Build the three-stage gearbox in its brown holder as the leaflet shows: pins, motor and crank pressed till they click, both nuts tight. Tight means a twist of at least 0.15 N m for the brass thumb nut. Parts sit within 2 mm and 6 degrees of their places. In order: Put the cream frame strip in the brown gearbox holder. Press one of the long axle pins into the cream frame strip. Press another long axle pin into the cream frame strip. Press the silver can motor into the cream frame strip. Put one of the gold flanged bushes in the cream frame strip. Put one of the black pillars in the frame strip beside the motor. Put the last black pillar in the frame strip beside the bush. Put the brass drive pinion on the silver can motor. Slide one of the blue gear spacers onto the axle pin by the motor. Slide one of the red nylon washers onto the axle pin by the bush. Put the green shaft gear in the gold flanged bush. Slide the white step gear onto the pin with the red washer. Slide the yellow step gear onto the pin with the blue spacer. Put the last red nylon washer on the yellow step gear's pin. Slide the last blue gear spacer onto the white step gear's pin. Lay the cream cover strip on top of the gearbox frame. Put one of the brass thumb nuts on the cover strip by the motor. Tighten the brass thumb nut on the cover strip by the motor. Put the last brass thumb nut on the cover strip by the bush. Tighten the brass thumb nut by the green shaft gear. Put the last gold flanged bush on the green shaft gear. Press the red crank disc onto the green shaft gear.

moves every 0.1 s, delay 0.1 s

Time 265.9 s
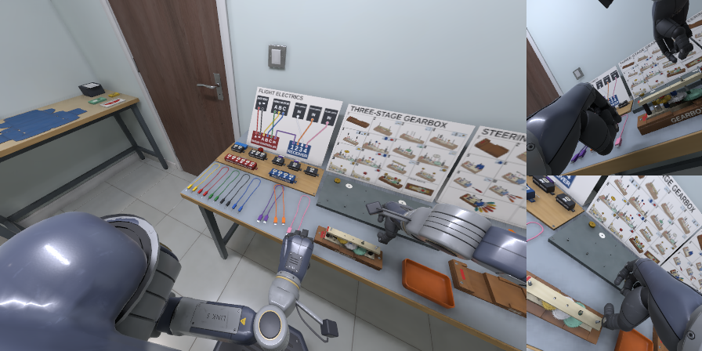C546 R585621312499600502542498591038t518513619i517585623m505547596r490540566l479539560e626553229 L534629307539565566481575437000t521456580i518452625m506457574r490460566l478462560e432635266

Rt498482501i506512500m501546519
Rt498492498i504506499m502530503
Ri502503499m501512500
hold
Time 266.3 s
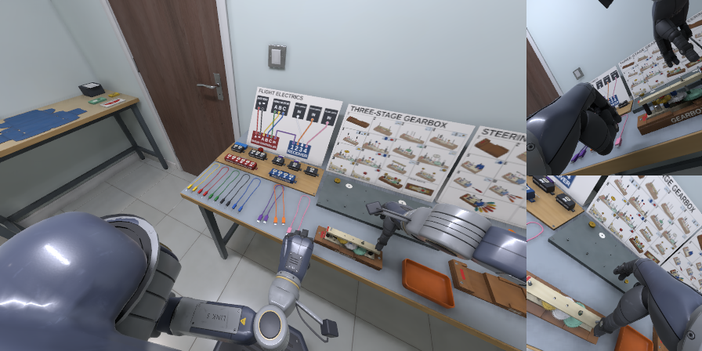C546 R585621312499600502542498591096t516489623i524605625m506602625r490540566l479539560e626553229 L534629307539565566481575437000t521456580i518452625m506457574r490460566l478462560e432635266

R504500500t499508501i500490501m500488500
R513501502500499500500t500516501i500488500m500488499
R524501503500498500500t500515501i500489500m500489500
R534502505500497500500t500512500i500491499m500489500
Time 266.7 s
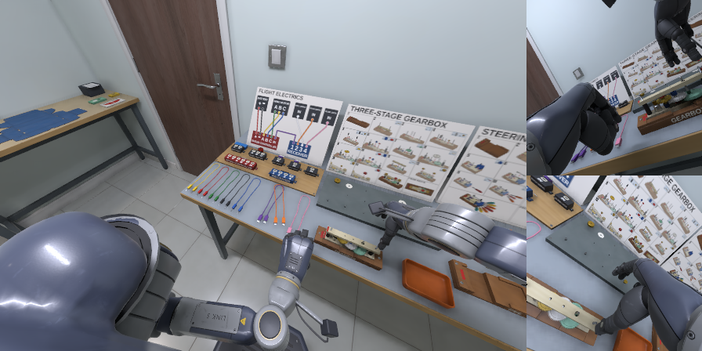C546 R589621313499600502541499591080t515499625i524593626m506595625r490540566l479539560e627553226 L534629307539565566481575437000t521456580i518452625m506457574r490460566l478462560e432635266

R541503506499496500500t500512500i500488500m500488500e501499483
R545503507499496499500t500514500i500488500m500488500e501498485
R547502507500496499500t500512500i500487500m500488500e501501486
R547503507500496500500t500501500i500497500m500496500e501505490
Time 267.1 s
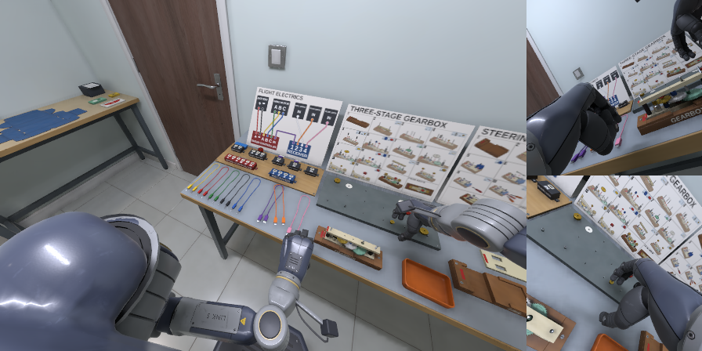C546 R607623316500600500535500594052t515514625i524581625m506582625r490540566l479539560e627553219 L534629307539565566481575437000t521456580i518452625m506457574r490460566l478462560e432635266

R544503507500496500500t500503500i500498500m500497500r500500499l500500499e501507495
R538502506500497499500t500501500i500497500m500497500r500499500l500499500
R531502505500497499500t500504500i500495500m500495500r500500501
R524503504t500504500m500495500r500500501l500500501
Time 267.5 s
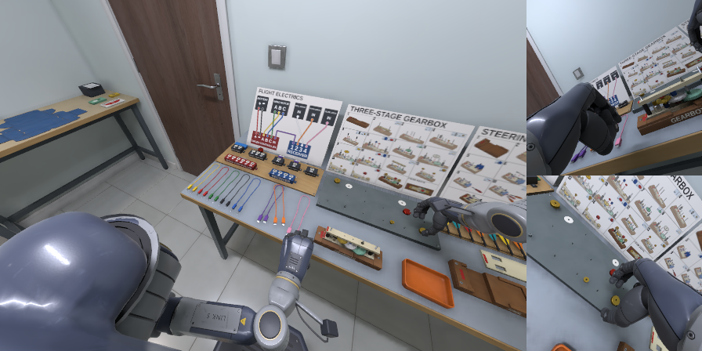C546 R626624319500600500530500595043t515518625i524576625m506576625r490540566l479539559e628557218 L534630307539565566481575437000t521456580i518452625m506457574r490460566l478462560e431635266

R518505503500498500500t500505500m500498500r500501500l500501500
R513508502t500502500m500499500
R508512501500499499500t500503500i500498500m500498500r500500499l500500499
R504515500t500499500i500499500m500499500r500499500l500499500
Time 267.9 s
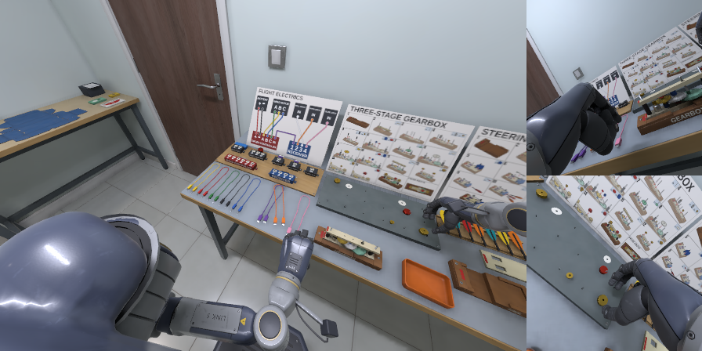C546 R634627321499600500528501596036t515522625i524573625m506573625r490541566l478540559e628562218 L533630307539565566481575437000t521456580i518452625m506457574r490460566l478462560e431635266

R501512500e500505502
Rt500499500i500501500m500501500e500501502
hold
R499499499
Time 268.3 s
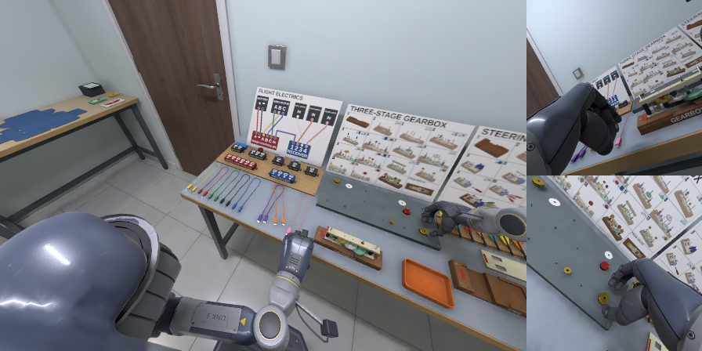C546 R635631321500600500528500596036t515521625i524572625m506572625r490540566l478539559e628563219 L533629307539565566481575437000t521456580i518452625m506457574r490460566l478462560e431635266

hold
R499502499
R499507500
R499510500
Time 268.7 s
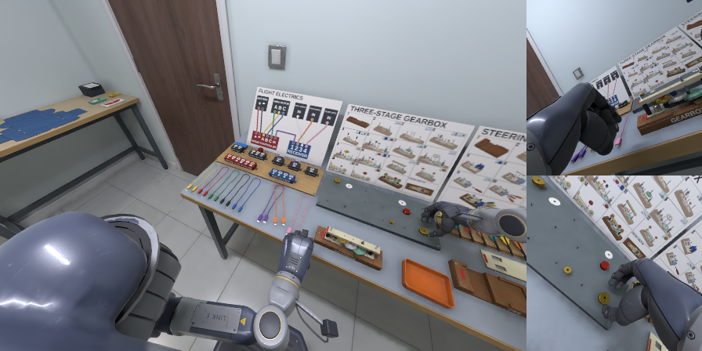C546 R635633321500600500528500596036t515521625i524572625m506572625r490540566l478539559e628564219 L534629307539565566481575437000t521456580i518452625m506457574r490460566l478462560e432635266

R499511500
R499510499
R499508499e500501503
R499505499e500500502
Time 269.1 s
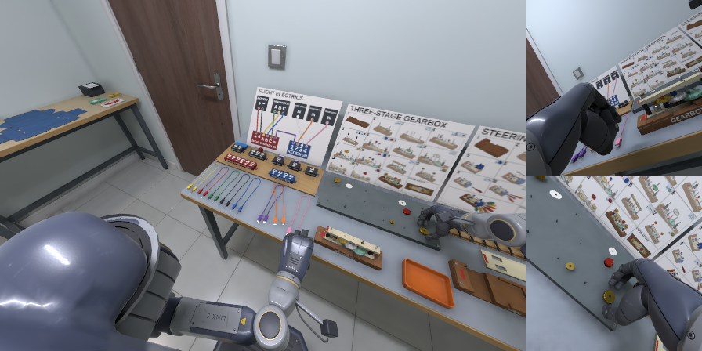C546 R635638321500600500528500596036t515521625i524572625m506572625r490540566l478539560e628566220 L533629307539565566481575437000t521456580i518452625m506457574r490460566l478462560e432635266

R499503500
hold
hold
R499499499
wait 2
Rt500506500i500495500m500495500
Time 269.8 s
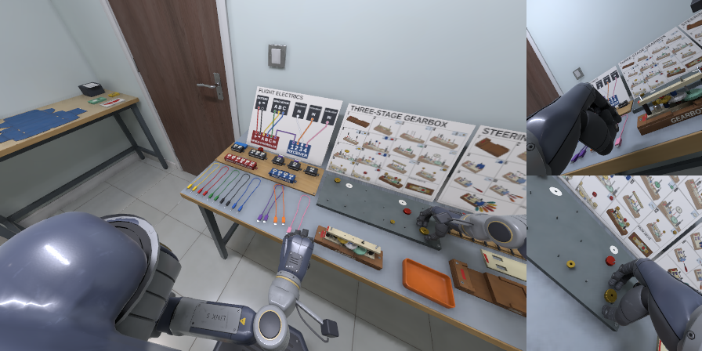C546 R635638321500600500528500596036t515521625i524572625m506572625r490540566l478539560e628566220 L534629307539565566481575437000t521456580i518452625m506457574r490460566l478462560e432635266

hold
Rt500506500i500495500m500495500
Rt500505500i500495500m500495500
Rt500505500i500495500m500495500
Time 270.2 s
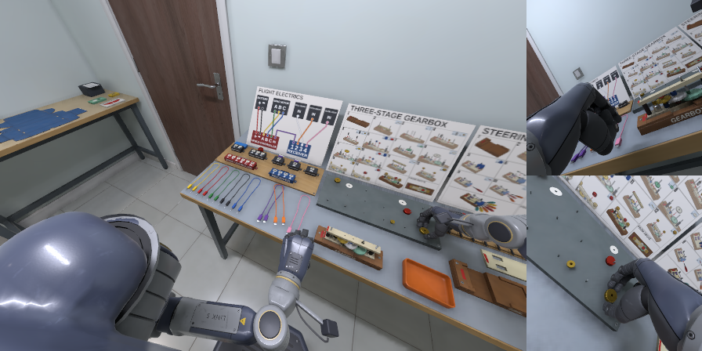C546 R635638321500600500528500596025t515527625i524567625m506567625r490540566l478539560e628566220 L534629307539565566481575437000t521456580i518452625m506457574r490460566l478462560e432635266

Rt500505500i500495500m500495500
Rt499500500i500495500m500495500
Rt500504499i500498500m500498499
Rt501509497i499497499m500497498r500501498l501501498
